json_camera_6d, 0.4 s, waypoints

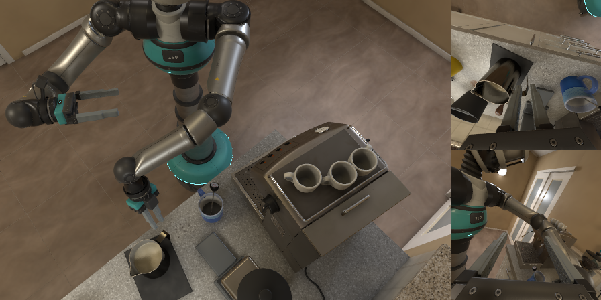R -291 -125 909, 98 -15 13, 20 69 -70, 80. L -204 214 1039, 19 71 68, 55 -65 53, 17. Camera 1165, -1 -43 -90
{"right": {"position": [-0.291, -0.125, 0.909], "rotation": [-0.014, -0.709, -0.705, 0.200, 0.689, -0.697], "gripper": 0.080}, "left": {"position": [-0.204, 0.214, 1.039], "rotation": [-0.812, -0.273, 0.515, 0.551, -0.648, 0.526], "gripper": 0.017}}

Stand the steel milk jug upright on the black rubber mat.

{"right": {"position": [-0.291, -0.125, 0.909], "rotation": [-0.013, -0.709, -0.705, 0.200, 0.689, -0.697], "gripper": 0.080}, "left": {"position": [-0.216, 0.172, 0.999], "rotation": [-0.812, -0.275, 0.516, 0.552, -0.649, 0.523], "gripper": 0.070}}
